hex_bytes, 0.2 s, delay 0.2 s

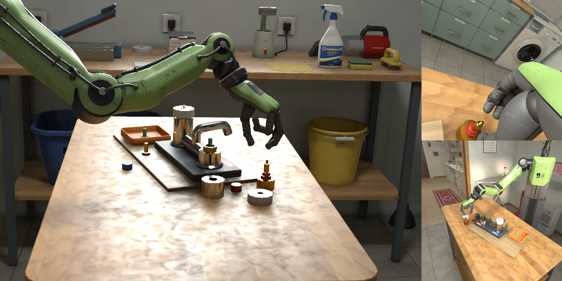R 126 439 1489, 1 100 -1, 95 -2 -30, 26, tips 15 26 124, 24 67 125, 6 68 125, -10 41 65. Base. Camera 547, 1 28 96, 100 -4 0

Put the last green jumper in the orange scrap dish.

86A5EE7EA80B7F3724F3E8068347F67F97DC8017FA7E47FA8008027F1800800800
